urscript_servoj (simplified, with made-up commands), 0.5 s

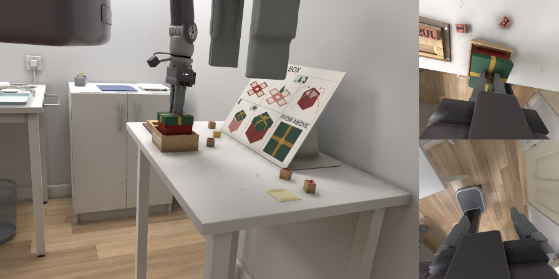R joints 33 4 22 133 0 21 -33, 263 -318 303, 0 0 -100, 0 -100 0, 94. L joints 37 46 29 95 2 14 -28, 336 397 114, -5 -4 -100, 18 -98 4, 19. Torso joints 859. Base. Camera 157 -604 313, 27 93 -27, 96 -26 8
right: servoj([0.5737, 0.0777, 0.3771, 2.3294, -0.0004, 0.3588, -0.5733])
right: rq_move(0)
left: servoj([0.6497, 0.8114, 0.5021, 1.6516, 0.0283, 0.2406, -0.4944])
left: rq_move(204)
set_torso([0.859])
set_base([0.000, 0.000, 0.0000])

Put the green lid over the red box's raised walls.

right: servoj([0.5745, 0.0781, 0.3771, 2.3292, 0.0009, 0.3589, -0.5755])
left: servoj([0.6380, 0.8328, 0.5390, 1.6464, -0.0806, 0.1278, -0.3747])
left: rq_move(217)
